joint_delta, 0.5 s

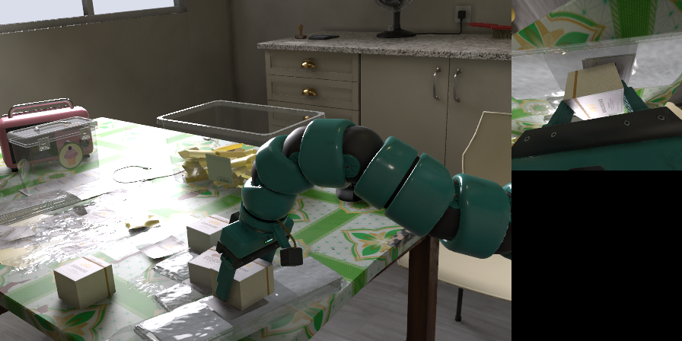R joints -11 11 -29 21 -63 -33 19, 642 126 807, 40 -3 -92, 7 100 0, 72. Torso joints 623. Camera 63 716 1266, 64 -70 -32, -75 -66 -6

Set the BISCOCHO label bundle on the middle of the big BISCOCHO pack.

R500499500500500501500528
